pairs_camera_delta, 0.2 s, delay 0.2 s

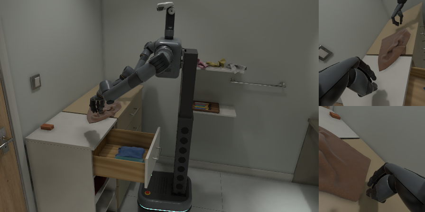R -361 -100 2077, -4 93 38, -100 -3 -5, 6, tips 17 36 124, 24 58 125, 6 58 124, -14 58 121. L -378 30 1567, -10 90 41, 69 36 -62, 6, tips 17 -36 124, 25 -58 125, 6 -58 124, -14 -58 121. Base. Camera 1735, 5 -92 -38

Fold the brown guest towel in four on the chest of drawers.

R: position x=+0 y=+0 z=+0 grip=+1 thumb thumb_x=+0 thumb_y=+0 thumb_z=+0 index index_x=+0 index_y=+1 index_z=+0 middle middle_x=+0 middle_y=+0 middle_z=+0 ring ring_x=+0 ring_y=+0 ring_z=+0 | L: position x=-52 y=-6 z=+17 rotation rx=+6.5 ry=-18.1 rz=+2.8 thumb thumb_x=+0 thumb_y=+0 thumb_z=+0 index index_x=+0 index_y=+0 index_z=+0 middle middle_x=+0 middle_y=+0 middle_z=+1 ring ring_x=-1 ring_y=+0 ring_z=+0 | base forward=+0 left=+0 turn_left=+0.0
